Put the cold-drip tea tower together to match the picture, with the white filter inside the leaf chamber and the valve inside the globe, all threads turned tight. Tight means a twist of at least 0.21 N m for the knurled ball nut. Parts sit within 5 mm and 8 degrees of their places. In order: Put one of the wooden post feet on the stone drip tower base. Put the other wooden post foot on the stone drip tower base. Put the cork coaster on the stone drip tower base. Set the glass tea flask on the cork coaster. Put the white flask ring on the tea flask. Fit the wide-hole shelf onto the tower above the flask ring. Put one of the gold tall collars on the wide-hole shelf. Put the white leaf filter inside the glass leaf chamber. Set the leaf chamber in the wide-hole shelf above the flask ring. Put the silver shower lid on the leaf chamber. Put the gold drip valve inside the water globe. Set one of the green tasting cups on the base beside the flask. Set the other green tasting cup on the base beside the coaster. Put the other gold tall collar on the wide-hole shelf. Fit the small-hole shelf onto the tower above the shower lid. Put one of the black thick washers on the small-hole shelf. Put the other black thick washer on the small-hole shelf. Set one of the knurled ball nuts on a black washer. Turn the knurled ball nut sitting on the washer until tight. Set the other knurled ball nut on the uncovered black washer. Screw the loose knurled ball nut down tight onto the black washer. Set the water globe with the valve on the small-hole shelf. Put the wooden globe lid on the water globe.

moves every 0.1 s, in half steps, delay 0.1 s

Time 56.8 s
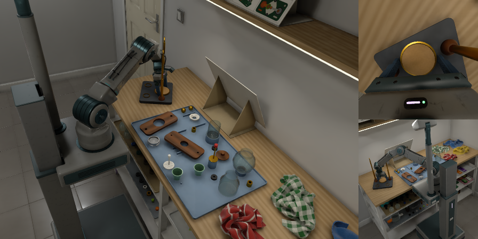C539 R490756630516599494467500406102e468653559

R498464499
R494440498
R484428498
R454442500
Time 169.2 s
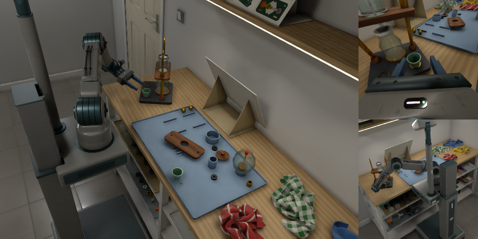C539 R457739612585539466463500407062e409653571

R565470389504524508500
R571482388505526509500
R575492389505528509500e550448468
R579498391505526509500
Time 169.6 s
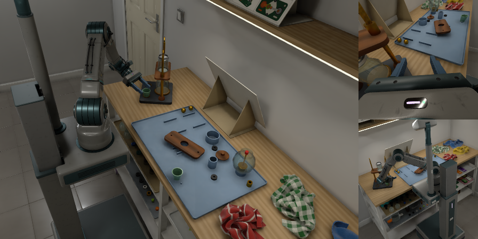C539 R469733591576545454448500414062e418637563

R580504393505526509500
R580506393507526508500
R577506390507526508500
R570506390507526508500
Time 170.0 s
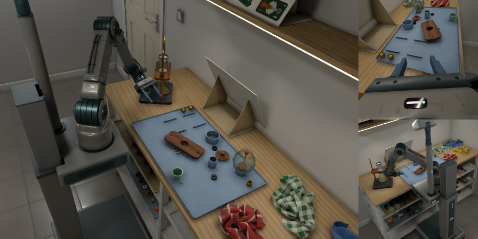C539 R486733569564552443433500426062e430629557

R563506385507524508500
R559506381508524506500
R551506378508524506500
R545506376508524506500
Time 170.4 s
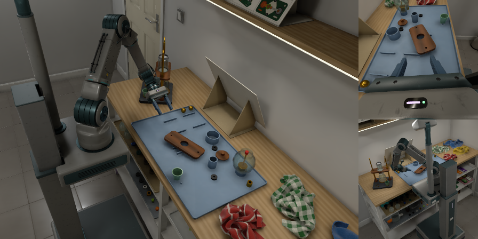C539 R500735545550558436421500439062e442624550

R539506374509524505500
R533504372509524505500
R526504371509524505500e540484461
R520506369509522505500
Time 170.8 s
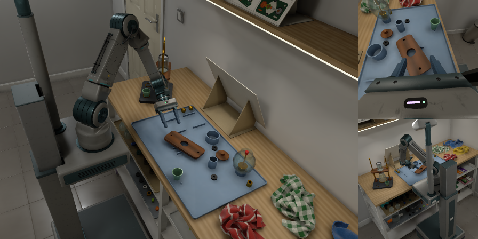C539 R508736519536564432412500453062e452619541

R514506370508522503500
R513504369508522503500
R513504369508522503500
R512504370509522502500
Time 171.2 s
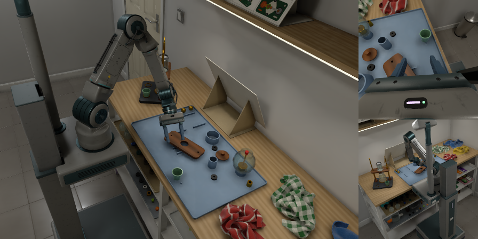C539 R512737492523569431405500468062e461617532

R512504376509520502500
R509504386507520500500
R507504415504514501500
R506502446503508500500
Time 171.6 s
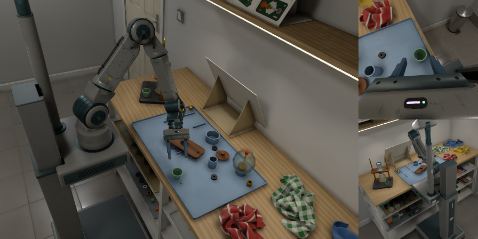C539 R515738466511573433402500483062e471617521

R503500477
R500500493500502500500
hold
hold
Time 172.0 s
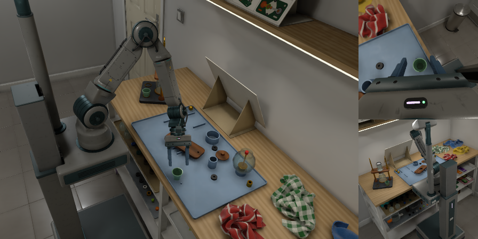C539 R516738459509574434401500487062e474617518

hold
R498516499
R497534498
R498552499
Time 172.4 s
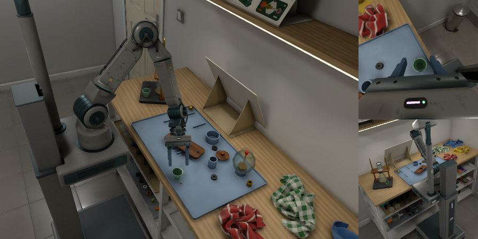C539 R515739459509574434401500487062e475618519

R500560500
R500552500
R499534502
R497516500
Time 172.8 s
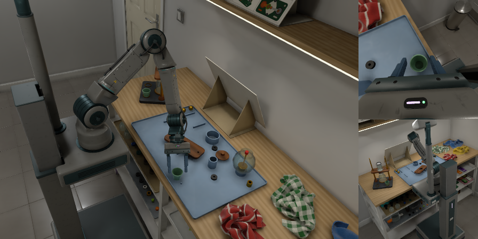C539 R515750459508574433401499487062e482628526

hold
hold
hold
R500500500500500500494
hold
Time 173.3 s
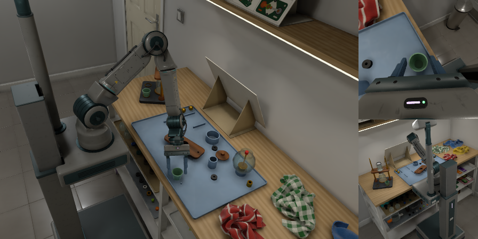C539 R515752459508574434401500487062e483630527

R500500500500500500494
hold
R500500500500500500494
hold
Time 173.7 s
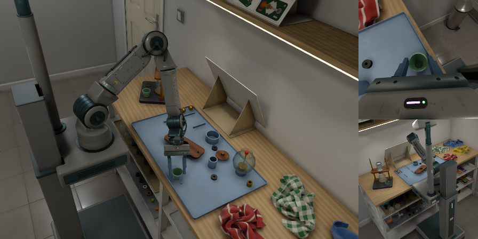C539 R515753459508574433401500487052e483630527

R500500500500500500494
hold
R500490500
R500474500
R498452506
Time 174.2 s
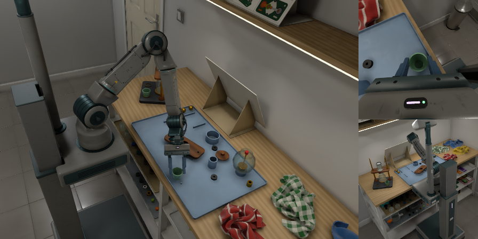C539 R515751459508574433401499487048e483630527

R493432515500496500500
R483432542500492500500
R469454577500488500500
R459476605500484500500
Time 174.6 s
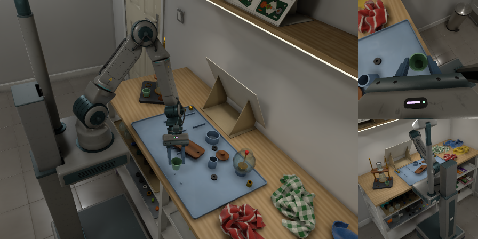C539 R513739465511575434401500483048e473618521

R454486619500480500500
R452488622500478500500
R452488622500480500500
R452488622500480500500
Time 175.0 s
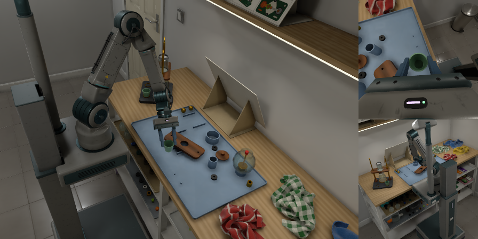C539 R503736489521574436405500469048e458611526

R453488623502480501500
R450488623500480503500
R450488623499480502500
R453490623500478500500
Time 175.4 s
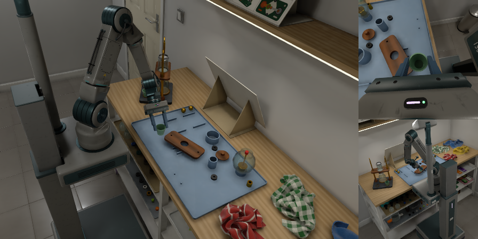C539 R492733514529574440410500455048e447609529

R453490623500478500500
R452488622502480501500e459508527
R450488623502480501500
R452488625500478500500
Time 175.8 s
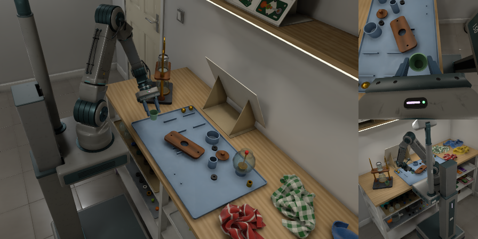C539 R482730540538574445418499443048e438610534

R453488623500478500500
R453488623500480500500
R452488622500480500500
R452490622500478500500
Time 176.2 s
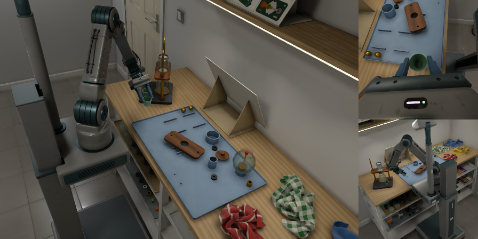C539 R472728565546574451428499431048e432613541

R455490624502478501500
R459494625503478500500
R467500628501478498500
R477510629500478500500
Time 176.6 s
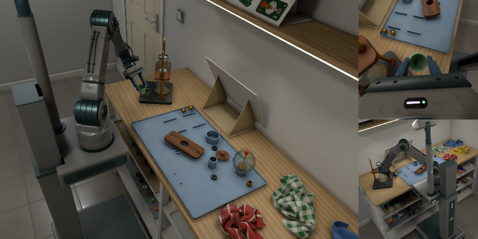C539 R462726591553574459439500420048e427621550

R488518630500478500500
R501528630500478500500
R512536628501478498500
R524542622503478500500
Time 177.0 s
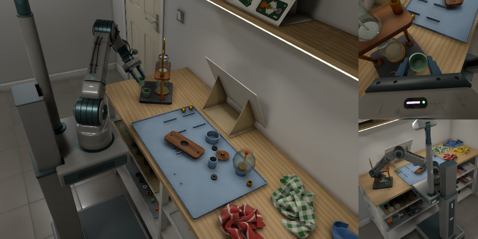C539 R460730618558574467452499412048e425635562

R533546614503480500500
R535542592500484500500
R527534566500488500500
R518522542501490498500
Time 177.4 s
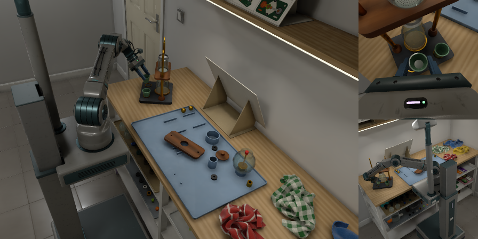C539 R465739640562574474463499407048e427657573

R513512525
R509506515
R505504506
hold
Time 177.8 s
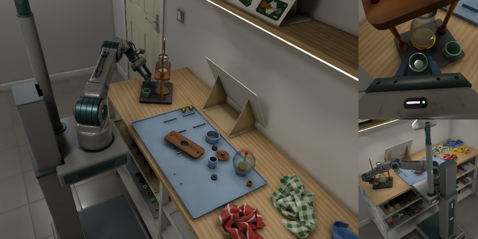C539 R467742645563574477466500406048e428667576

hold
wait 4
R498510499
R498522499
R498528499500498500500
